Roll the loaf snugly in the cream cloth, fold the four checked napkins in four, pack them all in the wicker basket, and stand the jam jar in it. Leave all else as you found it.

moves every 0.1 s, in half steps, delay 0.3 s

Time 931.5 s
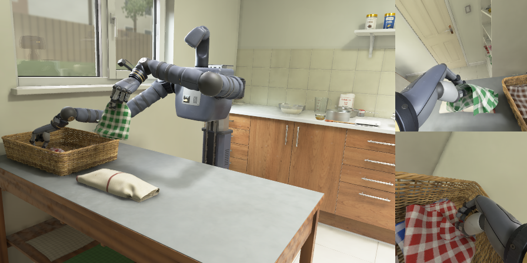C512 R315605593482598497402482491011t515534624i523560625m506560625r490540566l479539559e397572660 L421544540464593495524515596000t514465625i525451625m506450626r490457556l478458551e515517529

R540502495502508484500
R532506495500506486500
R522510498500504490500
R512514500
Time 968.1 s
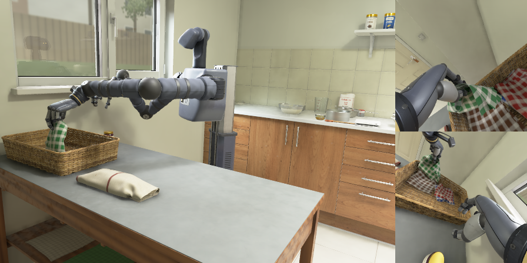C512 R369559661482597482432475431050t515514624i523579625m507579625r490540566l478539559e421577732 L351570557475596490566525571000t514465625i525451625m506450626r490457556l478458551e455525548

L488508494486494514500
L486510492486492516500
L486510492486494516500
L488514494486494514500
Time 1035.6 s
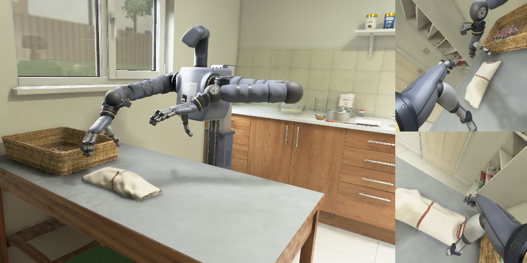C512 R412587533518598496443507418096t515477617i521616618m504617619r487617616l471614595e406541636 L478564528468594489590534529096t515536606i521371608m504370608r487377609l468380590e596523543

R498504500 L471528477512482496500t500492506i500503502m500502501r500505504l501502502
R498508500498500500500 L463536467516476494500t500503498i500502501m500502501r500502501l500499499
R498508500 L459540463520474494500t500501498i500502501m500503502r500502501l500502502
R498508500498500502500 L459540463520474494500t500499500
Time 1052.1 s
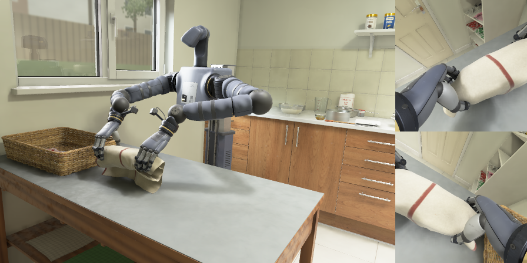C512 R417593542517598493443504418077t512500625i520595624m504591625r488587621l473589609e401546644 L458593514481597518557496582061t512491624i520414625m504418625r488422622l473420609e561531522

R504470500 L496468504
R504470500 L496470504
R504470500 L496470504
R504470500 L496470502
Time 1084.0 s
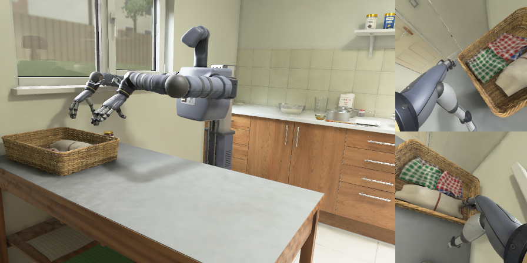C512 R349572648508600500431505428096t516490623i521604625m504605625r488605622l472603603e400531737 L405567579492599512561496579096t515536606i521370607m504370608r487369604l470376585e483521538

R531512535502510502500 L541500469492504498500e541490473
R529510535500510502500 L541500469492506498500e540488477
R529510535500512504500 L541500469492506496500
R531510535502512504500 L543500467492506496500
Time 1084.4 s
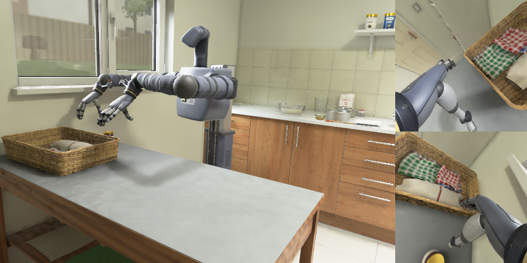C512 R357574657505600500425503434096t516490623i521604625m504605625r488605622l472603603e407528745 L415567571493600506564500576096t515536606i521370607m504370608r487369604l470376585e491521531

R531512535502510504500 L543500467492506498500
R529512535500510504500 L541500467494504498500
R527514531500508502500 L537500471494504498500
R523516528502506500500 L535500473496504500500
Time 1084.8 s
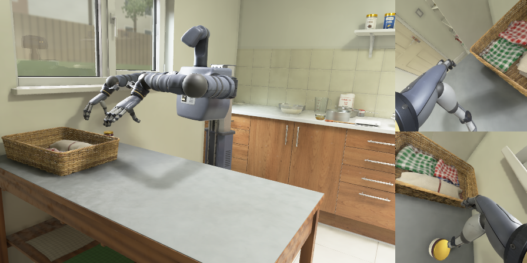C512 R363577665502600500420502441096t516490623i521604625m504605625r488605622l472603603e414523752 L424567564495600500568503573096t515536606i521370607m504370608r487369604l470376585e501519526

R516516520 L529502475
R512518516 L528504477498502500500
R512522514500500500500 L526502479
R512522516 L526502481498502502500
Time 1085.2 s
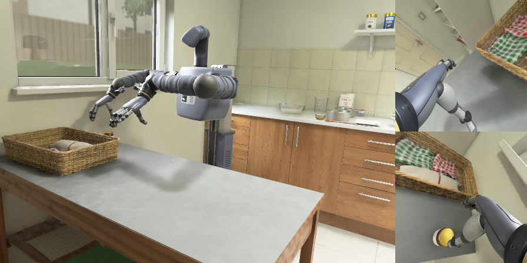C512 R368580671500600500416500445096t516490623i521604625m504605625r488605622l472603603e421518757 L432567558495600496570506571096t515536606i521370607m504370608r487369604l470376585e511519522

R512520516 L526502481498502502500
R512520514 L526502481
R512520514 L526502479500502500500
R510520514 L524504479498502502500
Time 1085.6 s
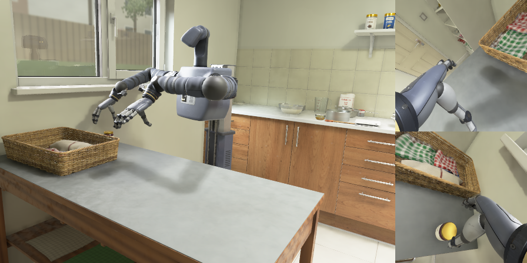C512 R371584675500600500416500445096t516490623i521604625m504605625r488605622l472603603e424516759 L438568553494600495571508570096t515536606i521370607m504370608r487369604l470376584e519520520

R508516512 L520502484
R506512508 L516502490
hold
L502500498
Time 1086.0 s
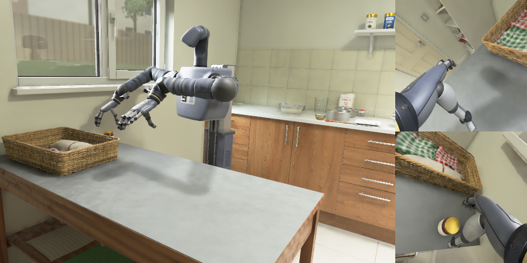C512 R373588677500600500416500445096t516490623i521604625m504605625r488605622l472603603e426514760 L442569549494600494572509569096t515536606i521370607m504370608r487369604l470376584e527521518

R500500500
hold
hold
hold
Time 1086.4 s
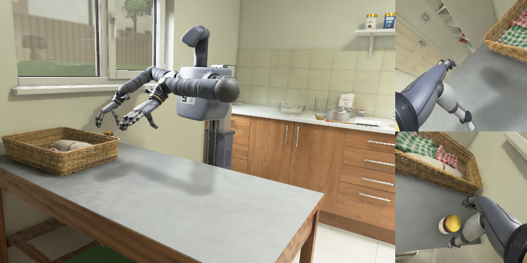C512 R374590678500600500416500445096t516490623i521604625m504605625r488605622l472603603e426514760 L444569548493600494572509569096t515536606i521370607m504370608r487369604l470376584e530522518

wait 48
Ri501501500m501500500r500489501l500498501
Rt500499500i502502500m502501500r500458493l502478506
Rm502501500r501441470l506447495
Rt500499500m502501500r502452448l507440467
Rm501501500r501478455l504463455
Rr501496479l502489466
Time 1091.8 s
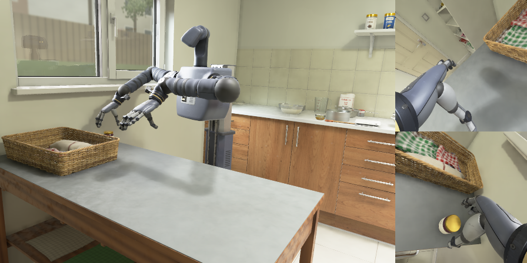C512 R374590678500600500416500445096t516489623i522605624m505605625r488587622l473596606e427514760 L444569548493600494572509569096t515536606i521370607m504370608r487369604l470376584e530522518

Rl500501484
Rr501500498l501500496
Rl501500498
Rl500501499
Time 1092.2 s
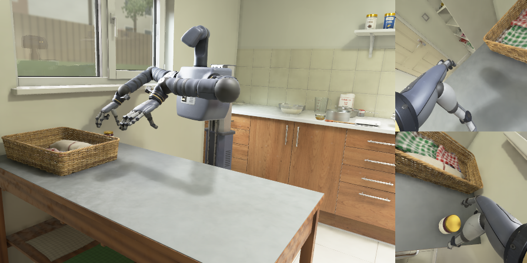C512 R374590678500600500416500445096t515488623i523605625m506606625r490540570l479538564e427514760 L444569548493600494572509569096t515536606i521370607m504370608r487369604l470376584e530522518

Rr500500498l500501499
Rt499506502i501496501m500497500l500501499
R500504500i501495501m500495500
R500510502502500498500
R500516502504500496500t500501500i500503499m500501500
R500520502504500494500t500504501m500499500r500501499l500500499
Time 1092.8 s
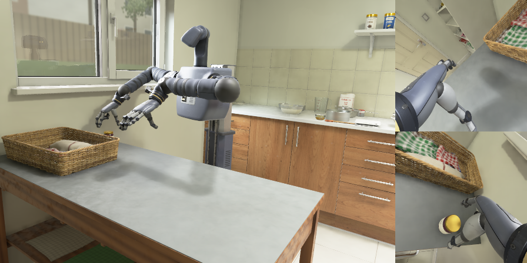C512 R374590678500600500416500445096t516488623i523604625m506606625r490540567l479539560e427514760 L444569548493600494572509569096t515536606i521370607m504370608r487369604l470376584e530522518

R502522502504500494500t500501500i500506498m500498500r500501500l500500499
R502522502504500494500t500501500i500506498m500499500
R500522502504500496500t500505501i500502499m500497500r500500498l500500499
R500522502502498496500t500502500i500502499m500495500r499500500l500500501
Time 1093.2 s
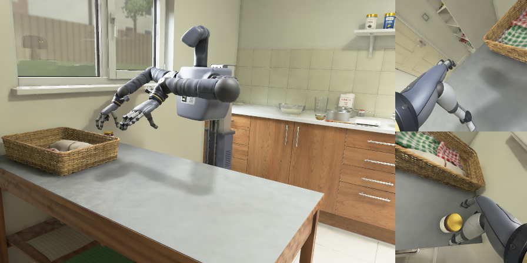C512 R374593679503600502416504445090t515494625i523597627m506603625r490540566l479539560e425515759 L444569548493600494572509569096t515536606i521370607m504370608r487369604l470376584e530522518

R500522500t500502499l500500501
R500524500500500500500m500497500r500500501
R502524500i501504498
R502522500i501504498m500499500
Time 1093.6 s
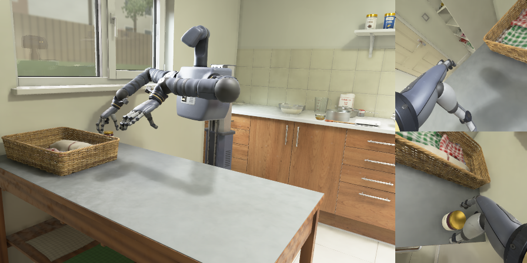C512 R374598679507600505417508445084t515498626i523596627m506599625r490540565l479539559e422516758 L444569548493600494572509569096t515536606i521370607m504370608r487369604l470376584e530522518

R500522500i501504498
R500522500t500505501i500506499m500498500l500500499
R500518500t500499500m500499500l501500500
R500512500t500499500i500503498
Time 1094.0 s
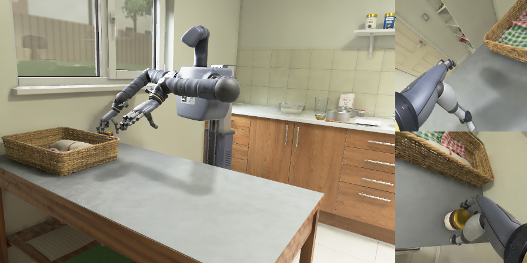C512 R374603679507600505417508445082t515499624i523595627m506596625r490540566l479539560e421518757 L444569548493600494572509569096t515536606i521370607m504370608r487369604l470376584e530522518

R500508500i500498499m500501500
Ri500497500
Ri500497500
hold
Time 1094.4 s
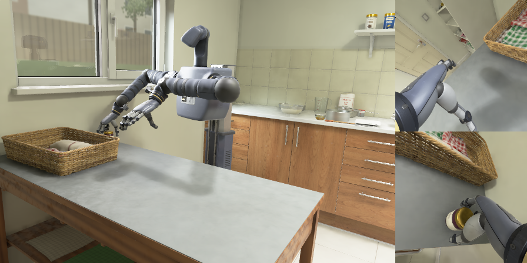C512 R374607679507600505417508445083t515499625i524600626m506595625r490540566l479539559e419519756 L444569548493600494572509569096t515536606i521370607m504370608r487369604l470376584e530522518

Rt500503500i500498500m500497500
R502500502i500496500m500496500
R502498502500500498500t500502500i500499500m500499500
R502498500t500507500i500497500m500497500r500500499l500500499
R500496500500502498500t500512501i500494501m500494500r500500497l500500497
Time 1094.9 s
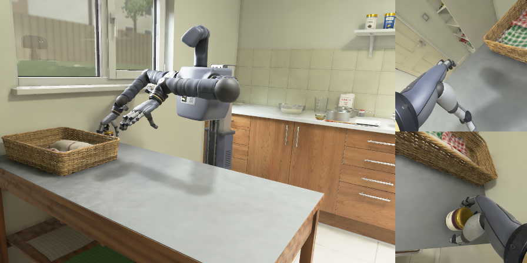C512 R374607679506600505417508445079t515500625i523595626m506594625r490540566l479539560e419519756 L444569548493600494572509569096t515536606i521370607m504370608r487369604l470376584e530522518

Rt501515500i500492500m500492499
Rt500495500i500500499m500501500r500500501l500500501
R500498500
hold
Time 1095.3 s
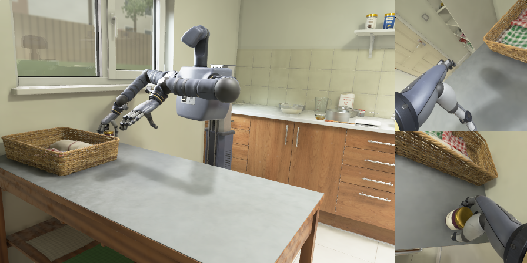C512 R374606679508600505417509446064t515510625i523589626m506588625r490540564l479539558e419519756 L444569548493600494572509569096t515536606i521370607m504370608r487369604l470376584e530522518

Rt500501499i500495500m500496500
Rt500509500i500486501m500488500
Rt500510500m500488500
Rt500505500i500499500m501500500
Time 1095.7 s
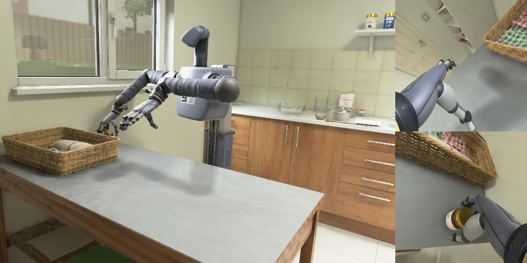C512 R374606679508600505417509446072t515503625i523591625m506590625r490540565l479539559e420519756 L444569548493600494572509569096t515536606i521370607m504370608r487369604l470376584e530522518

Ri500501500m500501500
Rt501509499i499496499m500497498r500500498l500500498
Rt501521497i499487499m499488498r500500497
Rt501521496i499487498m500488497l501500497
